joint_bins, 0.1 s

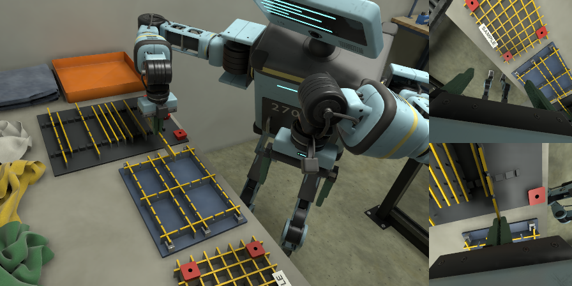R joints 112 95 -83 138 89 -89 -13, 317 -405 83, 0 -2 -100, -82 57 -1, 3. L joints 132 16 -78 78 99 -107 65, 540 59 257, 0 0 -100, 0 -100 0, 110. Torso joints 365. Base. Camera 1065 76 730, -74 -28 -61, -42 90 10

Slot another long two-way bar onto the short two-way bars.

127 111 130 126 128 125 143 0 128 128 128 128 128 128 128 255 128 128 128 128
